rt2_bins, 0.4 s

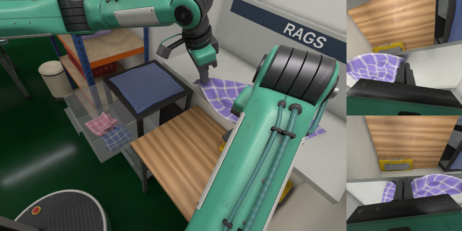R 763 -219 1252, 34 15 -93, -40 92 0, 2. L 758 -10 1254, 36 -6 -93, 18 98 0, 2. Base. Camera 464 -350 1575, 34 56 -76, 90 -42 9

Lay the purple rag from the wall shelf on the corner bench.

0 111 159 128 130 122 143 248 99 157 129 127 123 131 248 128 128 128
